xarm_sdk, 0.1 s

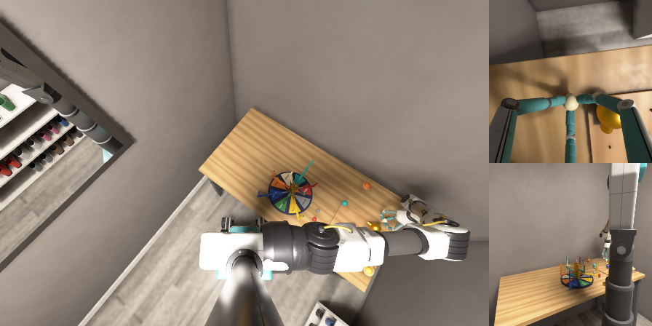R 159 -806 804, 0 0 -100, -29 96 0, 18, tips 0 -15 198, 15 8 199, -12 7 199. Base. Camera 29 -15 2026, 36 1 -93, 1 -100 -1
arm.set_servo_cartesian([158.7, -805.8, 803.6, 179.9, 0.0, -163.1])
arm.set_gripper_position(86)
arm.move_thumb(0.0, -15.4, 197.9)
arm.move_index(14.6, 8.3, 199.2)
arm.move_middle(-11.9, 6.8, 198.9)
base.move(0.0, 0.0, 0.0)

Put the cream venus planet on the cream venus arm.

arm.set_servo_cartesian([177.4, -766.1, 843.4, 180.0, 0.1, -163.1])
arm.set_gripper_position(15)
arm.move_thumb(0.0, -0.7, 192.6)
arm.move_index(-7.4, -4.2, 189.8)
arm.move_middle(9.7, -5.7, 188.9)
base.move(0.1, -0.2, 0.0)
